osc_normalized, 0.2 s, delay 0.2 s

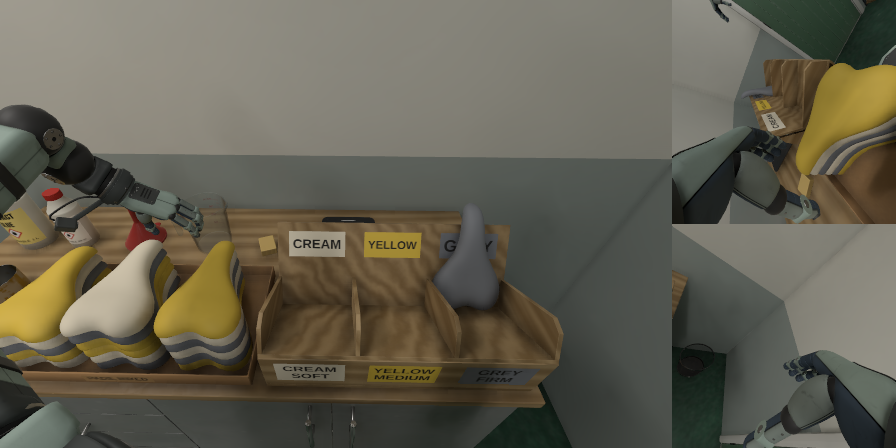R 446 -410 1341, 1 -1 -100, 91 -42 1, 81, tips 13 -10 103, 18 89 104, 3 90 105, -11 90 102. L 420 505 1136, 24 9 -97, -37 93 -1, 71, tips 13 3 104, 18 -81 105, 3 -81 105, -11 -82 102. Base. Head 23 41. Camera 130 35 1548, 69 29 -66, 39 -92 0

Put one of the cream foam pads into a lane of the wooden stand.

[0.001, -0.002, -0.001, 0.000, 0.000, 0.000, -1.00, 0.000, 0.000, 0.000, 0.000, 0.000, 0.000, 0.000, 0.000, 0.000, 0.000, 0.000, 0.000, -0.103, 0.235, -0.092, -0.027, 0.096, -0.002, -0.76, 0.000, 0.000, 0.000, 0.000, 0.000, 0.000, 0.000, 0.000, 0.000, 0.000, 0.000, 0.000, 0.000, 0.000, 0.000, 0.000, 0.000]
